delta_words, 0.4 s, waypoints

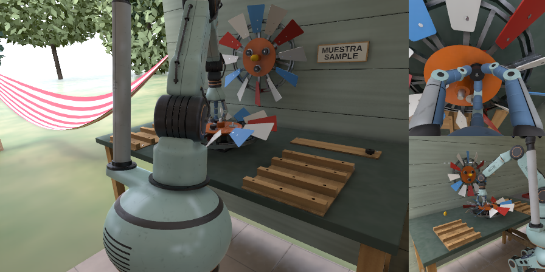R 38 284 1133, -1 100 1, 90 0 44, 24, tips 0 -20 146, 19 7 146, -16 12 146. Base. Camera 390, -2 31 95, 100 6 0

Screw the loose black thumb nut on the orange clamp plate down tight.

R right 2 up 6 near 1 tipaway 0 open 6t500498500i502503500m497501500 B500500500
